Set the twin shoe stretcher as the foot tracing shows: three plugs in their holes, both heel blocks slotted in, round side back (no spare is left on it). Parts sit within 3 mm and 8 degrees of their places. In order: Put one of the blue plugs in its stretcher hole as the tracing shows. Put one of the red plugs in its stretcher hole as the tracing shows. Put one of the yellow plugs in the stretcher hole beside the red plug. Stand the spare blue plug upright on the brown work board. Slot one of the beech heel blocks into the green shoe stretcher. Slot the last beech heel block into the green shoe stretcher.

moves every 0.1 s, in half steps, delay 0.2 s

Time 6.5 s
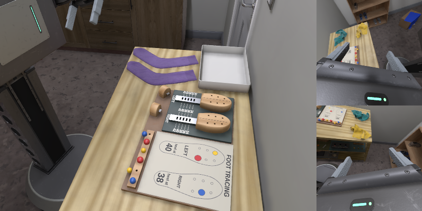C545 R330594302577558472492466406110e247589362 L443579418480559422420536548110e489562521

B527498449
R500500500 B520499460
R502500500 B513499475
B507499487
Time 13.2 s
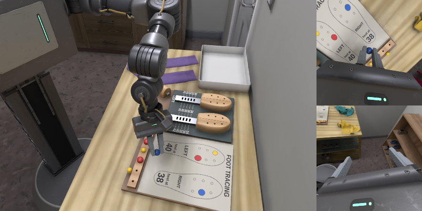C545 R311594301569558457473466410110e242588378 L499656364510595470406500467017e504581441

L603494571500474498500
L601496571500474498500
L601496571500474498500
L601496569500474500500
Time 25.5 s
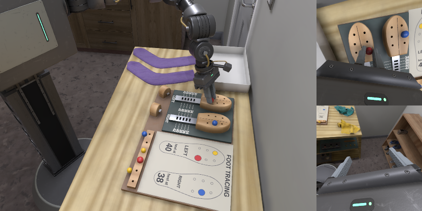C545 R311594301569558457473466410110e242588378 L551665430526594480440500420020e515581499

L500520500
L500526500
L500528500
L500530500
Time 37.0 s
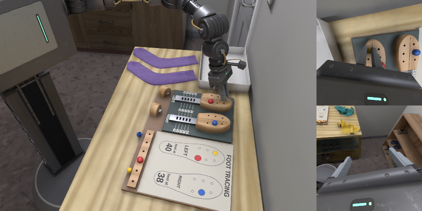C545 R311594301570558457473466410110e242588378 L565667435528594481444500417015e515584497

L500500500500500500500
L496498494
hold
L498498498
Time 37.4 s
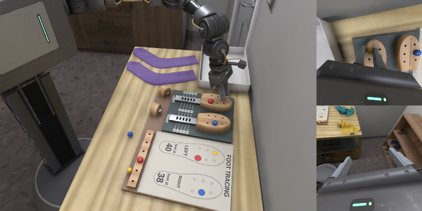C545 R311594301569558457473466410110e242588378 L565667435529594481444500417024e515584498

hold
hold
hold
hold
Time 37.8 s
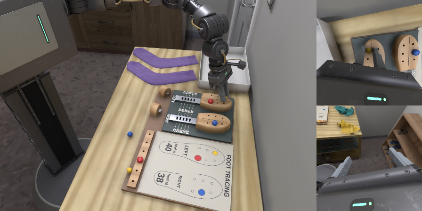C545 R311594301569558457473466410110e242588378 L565667435529594481444500417024e515584498

hold
hold
hold
L500488500
L498472500
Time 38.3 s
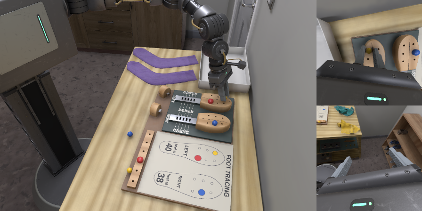C545 R311594301569558457473466410110e242588378 L565667435529594481444500417024e515584498

L486446494500500502500
L468430488502498508508
L434436475504494516500
L402458465508492524500e500458466
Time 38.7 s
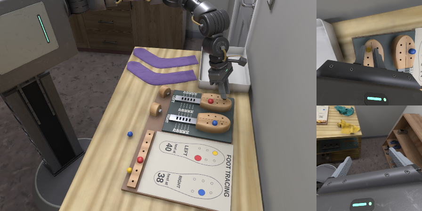C545 R311594301569558457473466410110e242588378 L564662435528594481444500417024e515581499

L383484457510490528500e501458452
L377496454512490530500e499452440
L375500454512490530500e495446434
L375502456512490530500e493456434
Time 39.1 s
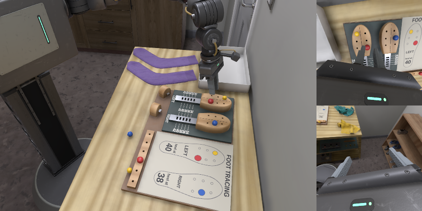C545 R311594301569558457473466410110e242589378 L548653428516598485449496414028e515574494

L375500458512488530500e493474434
L373502456514488532500e491480430
L375502456514488532500e491490432
L375502454514490530500e489498430
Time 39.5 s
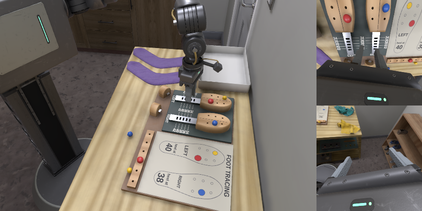C545 R311594301569558457473466410110e242588378 L521652418496600494457493410032e514565478

L375500454514490530500
L375500456516490528500
L375498456516490528500
L379506458516490528500
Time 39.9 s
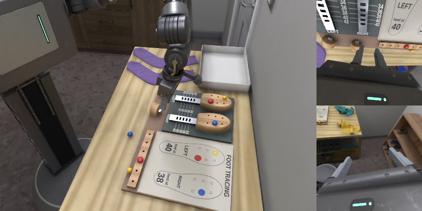C545 R311594301569558457473466410110e242588378 L500653410479598501464493407032e513565468

L392532463516490528500
L412560469516490526500
L446578481512494520500
L478578492506496512500
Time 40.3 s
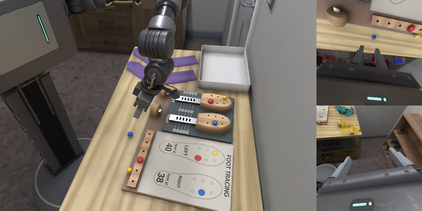C545 R311594301569558457473466410110e242588378 L477654402461592509472497404032e510571455

L496558500
L500536502
L500514502
L500506500
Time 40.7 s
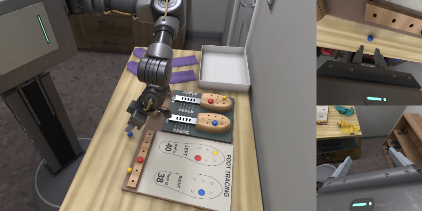C545 R311594301569558457473466410110e242588378 L470669399451586513475500403032e508583448

hold
L500502500
hold
hold
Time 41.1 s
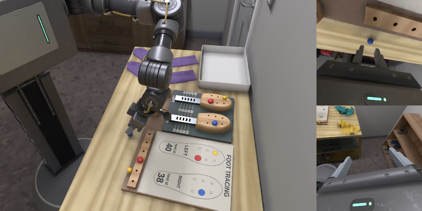C545 R311594301569558457473466410110e242588378 L470671399452587512475500403032e508585448

hold
L502506500
L502516500
L502530500
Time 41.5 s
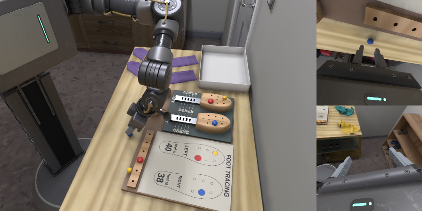C545 R311594301569558457473466410110e242588378 L470671399452587512475500403032e508585448

L502536500
L500532500
L500522500
L500516500
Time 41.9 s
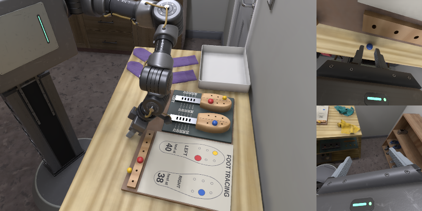C545 R311594301569558457473466410110e242588378 L470677399452587512475500403032e507589447

L500512502
hold
hold
hold
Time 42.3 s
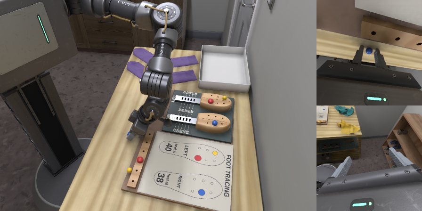C545 R311594301569558457473466410110e242588378 L470680399452587512475500403032e507590446

L500500500500500500468
hold
hold
hold
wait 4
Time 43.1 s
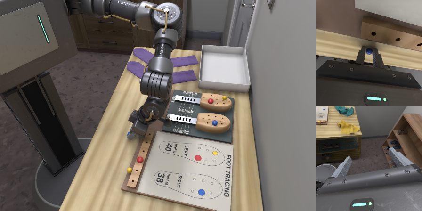C545 R311594301569558457473466410110e242588378 L470680399452587512475500403018e507591446

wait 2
L500492500
L502482500e502482502
L502472498494504494500e506472508
L502468498486508486500e512468518
L506468496480512478500e512466524
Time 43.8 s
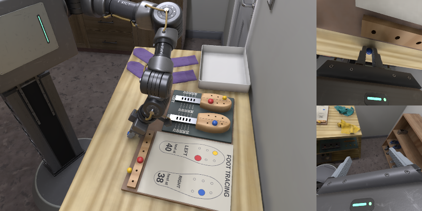C545 R311594301569558457473466410110e242588378 L470678399452587512475500403017e507589447

L508472498478514474500e512466522
L512474496476516472500e506462520
L514476494476516472500
L518478494478516470500
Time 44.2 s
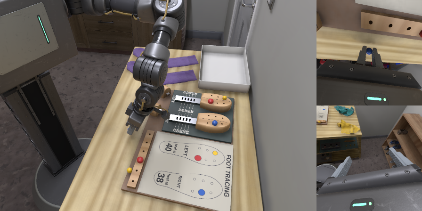C545 R311594301569558457473466410110e242588378 L471672399464593505468493406017e509583450

L524478496480518470500
L528482496480518468500
L532486494482518468500
L534492494482518466500
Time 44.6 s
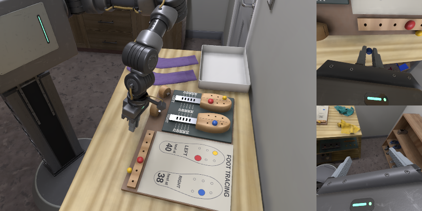C545 R311594301569558457473466410110e242588378 L475668398484599494455487411017e510576453

L536494492484518466500
L534498492484518466500
L534500492486516464500
L534506494488516464500
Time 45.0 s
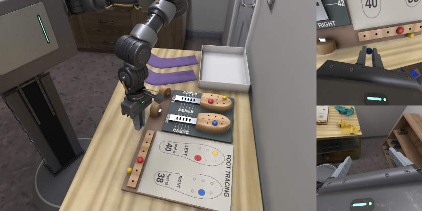C545 R311594301569558457473466410110e242588378 L482666397505598483442489419017e510573454

L532512494490514466500
L520518498492510478500
L510520500
L504514500
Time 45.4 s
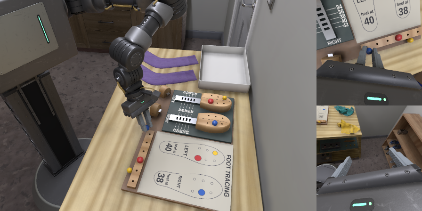C545 R311594301569558457473466410110e242588378 L489667395527592473431499427017e509574450

L502508500
hold
L498502500
hold
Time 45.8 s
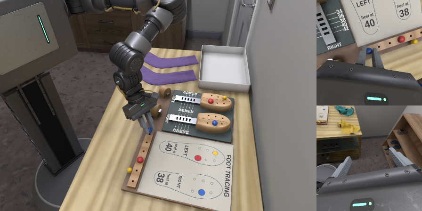C545 R311594301569558457473466410110e242588378 L490670395529591472430500428017e509576451

hold
hold
L500504502
L502508502
L502510502
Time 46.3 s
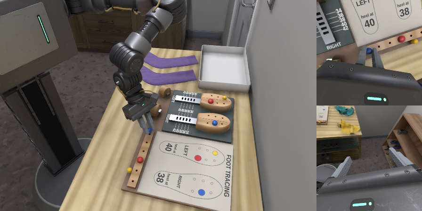C545 R311594301569558457473466410110e242588378 L489670395529591472430500428017e509576450

L500510500
L500512500
L500512500
L500514500e498502496
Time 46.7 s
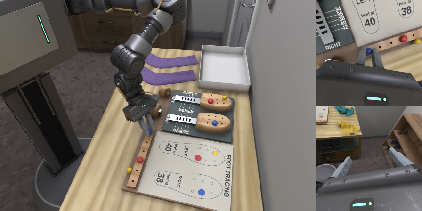C545 R311594301569558457473466410110e242588378 L489672395529591472430500428017e509578451

L500512500e500506496
L500508500e500504496
hold
hold
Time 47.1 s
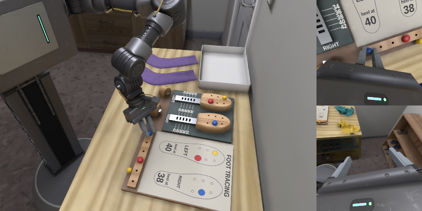C545 R311594301569558457473466410110e242588378 L489674395529591472430500428017e509579450

hold
L500498500500500500510
L500498500500500500509
hold
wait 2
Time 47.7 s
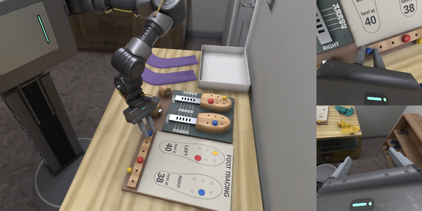C545 R311594301569558457473466410110e242588378 L489674395529591472430500428027e509579450

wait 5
L500490500
L500480500
L500458500
L500440500
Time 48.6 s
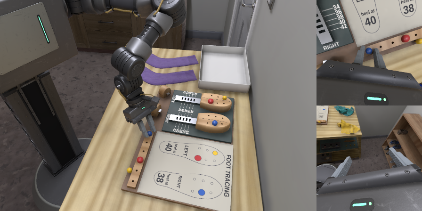C545 R311594301569558457473466410110e242588378 L489672395529591472430500428026e509578450

L500418502
L498408504
L494410508
L492426508e488432510
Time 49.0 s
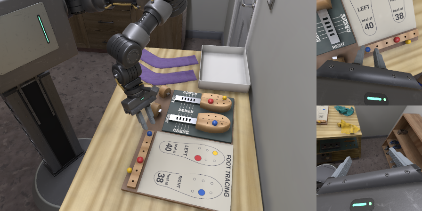C545 R311594301569558457473466410110e242588378 L489660396529591471431500428026e509570451

L492448508e488442506
L496468504e488456502
L498486504
hold
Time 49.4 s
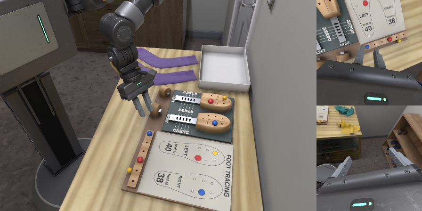C545 R311594301569558457473466410110e242588378 L488647397529591471430500428026e507557454

L500500500
hold
hold
B497500504
B489500516
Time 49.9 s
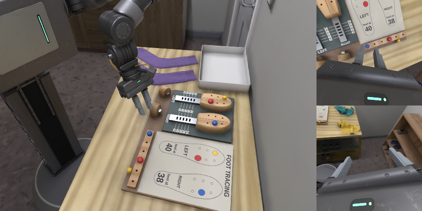C545 R311594301569558457473466410110e242588378 L488646397529591472431500428026e506554454

B477499534
R500498506 L498496508 B465498551
R498496508 B457498561
B453497565
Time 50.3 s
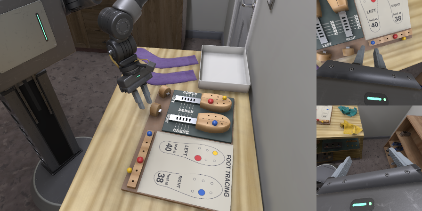C545 R317594301572558462480466408110e242588375 L487646409531592474436500424026e502554463

B452497567
B455497563
B461498553
B472499539
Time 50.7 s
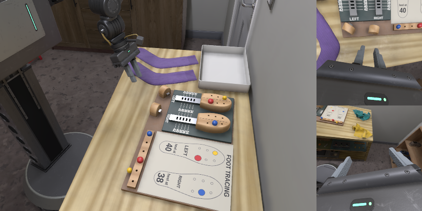C545 R330594307578558477498466406110e242588364 L475646446536591480451500413026e481554500

B484499522
R504502496
R504502494 L506504492
hold
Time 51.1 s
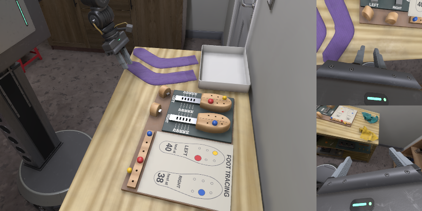C545 R335594310580558485507466406110e243588357 L466645463538591484461500408026e463554522

hold
hold
hold
hold
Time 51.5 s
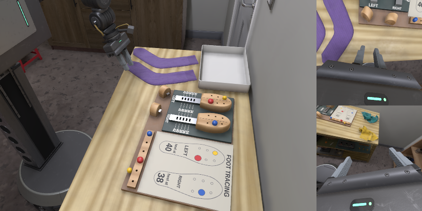C545 R336594310580558485507466406110e243588357 L467646462537591484460500408026e464554522

hold
L508502498492484502536
L518504498480466506500
L530508496466442510500
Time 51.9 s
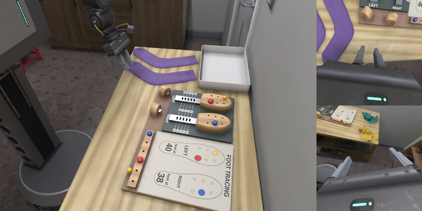C545 R336594310580558485507466406110e243588357 L467646462537591484461500408026e464554522

L540510497456426513500
L544512495450418515500
L546512493448416519500e505538548
L546512493448418521500e503538544
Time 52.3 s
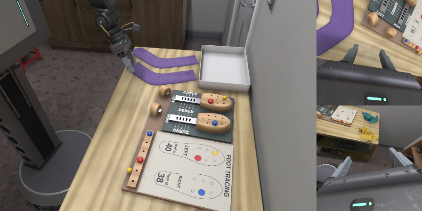C545 R336594310580558485507466406110e243588357 L474648461539589477508471405062e465560530

L546510495448418523500e501538544
L544512495448420525500e501546542
L546512495446420527500e499546542
L544514495446420529500
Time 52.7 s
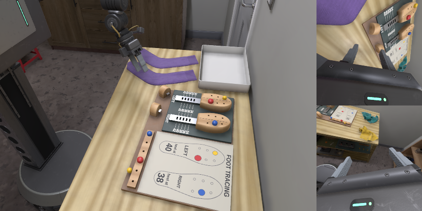C545 R336594310580558485507466406110e243588357 L483650460542585468560448440062e466568538

L544514495446422529500
L542514493446424531500
L542518493444426533500
L540520495444428537500e490552534
